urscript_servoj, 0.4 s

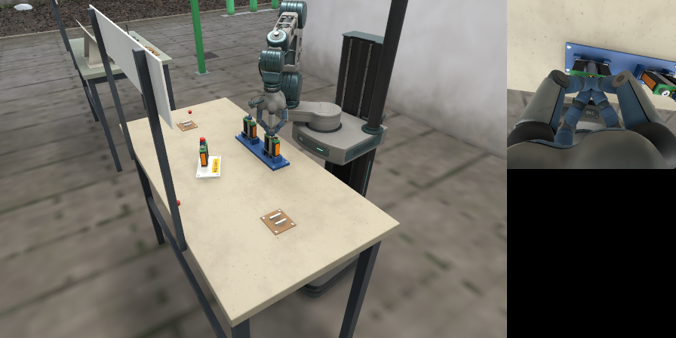R joints 51 -84 -21 137 0 64 165, 344 -9 139, 0 0 -100, -66 -75 0, 3, tips 0 -11 155, 11 0 155, 0 11 155, -12 0 155. Torso joints 575. Base. Camera 1042 829 732, -48 -66 -58, -80 60 -2
servoj([0.8815, -1.4660, -0.3581, 2.3873, -0.0036, 1.1141, 2.8756])
rq_move(250)
set_thumb([0.000, -0.011, 0.155])
set_index([0.011, 0.000, 0.155])
set_middle([0.000, 0.011, 0.155])
set_ring([-0.012, 0.000, 0.155])
set_torso([0.575])
set_base([0.000, 0.000, 0.0000])

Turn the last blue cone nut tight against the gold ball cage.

servoj([0.8808, -1.4693, -0.3558, 2.3933, -0.0011, 1.1051, 2.7526])
rq_move(220)
set_thumb([0.000, -0.022, 0.157])
set_index([0.021, 0.000, 0.158])
set_middle([0.000, 0.022, 0.157])
set_ring([-0.021, 0.000, 0.158])
set_base([0.000, 0.000, 0.0001])
